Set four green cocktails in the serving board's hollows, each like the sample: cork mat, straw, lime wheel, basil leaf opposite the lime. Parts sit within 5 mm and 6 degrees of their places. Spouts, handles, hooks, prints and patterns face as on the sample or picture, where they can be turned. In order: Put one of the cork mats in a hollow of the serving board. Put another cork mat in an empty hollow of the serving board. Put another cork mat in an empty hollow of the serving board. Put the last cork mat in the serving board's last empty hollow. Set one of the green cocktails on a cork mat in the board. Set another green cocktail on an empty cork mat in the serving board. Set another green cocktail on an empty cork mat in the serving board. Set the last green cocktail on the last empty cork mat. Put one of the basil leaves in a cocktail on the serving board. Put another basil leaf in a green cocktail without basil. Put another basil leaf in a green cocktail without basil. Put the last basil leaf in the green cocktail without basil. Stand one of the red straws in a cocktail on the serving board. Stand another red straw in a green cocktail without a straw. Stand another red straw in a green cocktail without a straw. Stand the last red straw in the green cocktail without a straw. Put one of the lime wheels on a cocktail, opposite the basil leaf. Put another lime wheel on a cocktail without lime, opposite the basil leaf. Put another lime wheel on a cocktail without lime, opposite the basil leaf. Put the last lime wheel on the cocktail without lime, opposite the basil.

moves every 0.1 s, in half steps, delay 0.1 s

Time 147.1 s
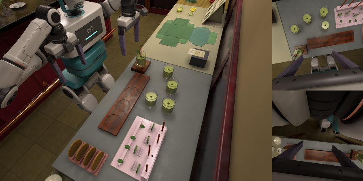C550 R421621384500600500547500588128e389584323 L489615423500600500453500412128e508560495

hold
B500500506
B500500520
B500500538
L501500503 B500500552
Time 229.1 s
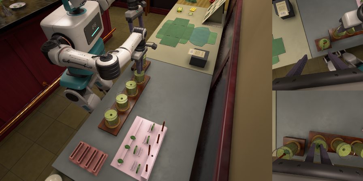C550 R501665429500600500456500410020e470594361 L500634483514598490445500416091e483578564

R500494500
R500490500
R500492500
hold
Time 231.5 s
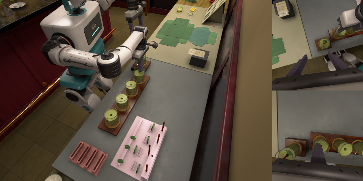C550 R502664431500600500454500411000e471593363 L500634483514598490445500416091e483578564

R499450488
R497444472500500500528
R493460447
R491484423
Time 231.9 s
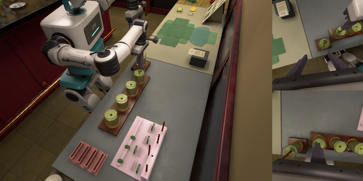C550 R502654428500600500454500411000e469588360 L500634484514598490445500416091e483578564

R491502404
R490512395
R488516394
R487516393
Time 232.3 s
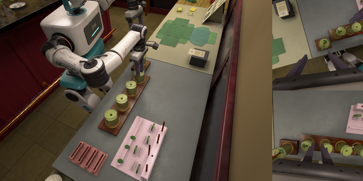C550 R500653408500600501454501411028e459589345 L500634483514598490445500416091e483578564

R487516393497502501500
R488518394e434506451
R488522394
R490524395
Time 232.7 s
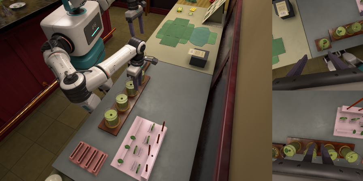C550 R497656385500600500453500412028e444592332 L500634483514598490445500416091e483578564

R489528397500502500500
R489532398
R489534397
R489534397
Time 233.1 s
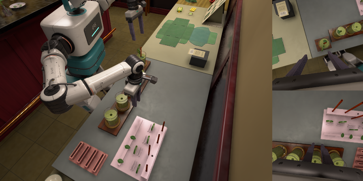C550 R495663362500600501452500412028e430596324 L500634483514598490445500416091e483578564

R489534398
R488534400
R490534406
R489532416
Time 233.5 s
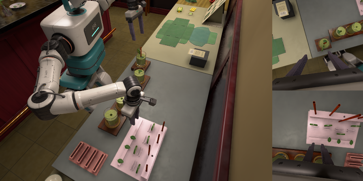C550 R492670340500600501452501412028e420600321 L500634483514598490445500416091e483578564

R491526441e485502495
R493522466e493498497
R498514486
R497510497
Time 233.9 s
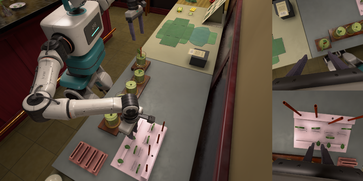C550 R490676326500600501452500412028e416601320 L500634483514598490445500416091e483578564

hold
hold
hold
R502516501500498500500
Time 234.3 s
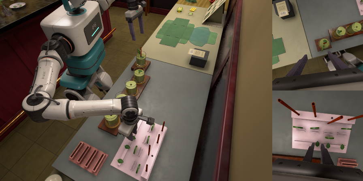C550 R490677326500600500452500412028e416601320 L500634483514598490445500416091e483578564

R504532500500496500500
R503532499
R500520500
hold
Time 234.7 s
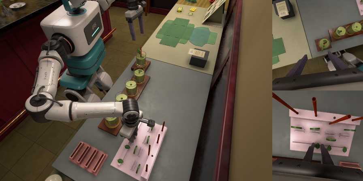C550 R491683326500600500454500411028e417602321 L500634483514598490445500416091e483578564

R500502500
hold
R500504500500500500481
hold
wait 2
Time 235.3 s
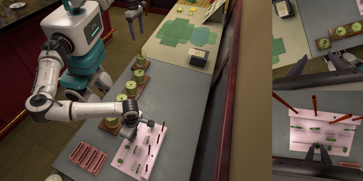C550 R491683326500600500454500411013e417603321 L500634484514598490445500416091e483578564

hold
hold
R500494500
R500480500
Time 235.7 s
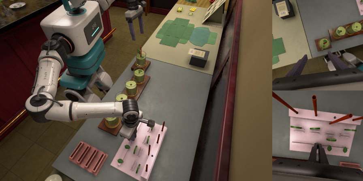C550 R491683326500600500454500411008e417603321 L500634484514598490445500416091e483578564

R500458509
R498442523
R500438544
R498444567
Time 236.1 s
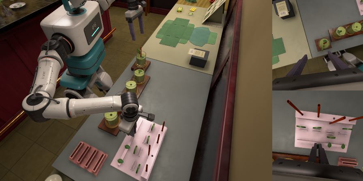C550 R490673329500600500454500411008e416601320 L500634483514598490445500416091e483578564

R498452587
R497458595
R498460598e532482508
R497462599e539480511
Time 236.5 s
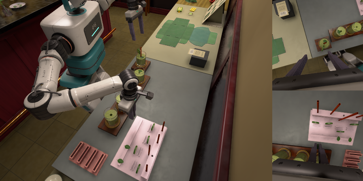C550 R490663348500600499454500411008e419598321 L500634483514598490445500416091e483578564

R499466600e545478516
R499472600e547484517
R498476602e556486523
R497480604e560484527
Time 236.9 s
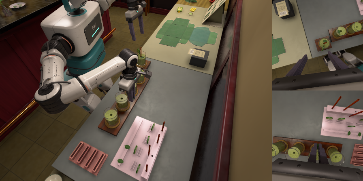C550 R490656370500600499454500411008e428594324 L500634483514598490445500416091e483578564

R497486604e562482532
R497486604e567482541
R497492595
R498504578
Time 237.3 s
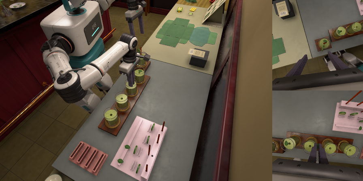C550 R489653393500600499454499411008e443590332 L500634483514598490445500416091e484578564

R497514556
R497522531
R498522514
R498514504
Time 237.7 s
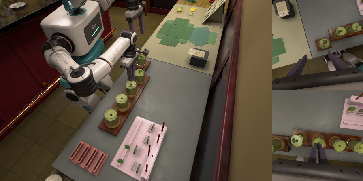C550 R488656403500600500454500411008e451590338 L500634484514598490445500416091e484578564

R497506501500498500500
R500502500
hold
hold
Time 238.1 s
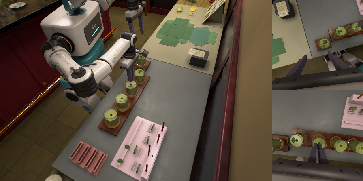C550 R488657404500600500455500411008e452591338 L500634483514598490445500416091e483578564

hold
R500510500
R500522500
R500530500
R501532498
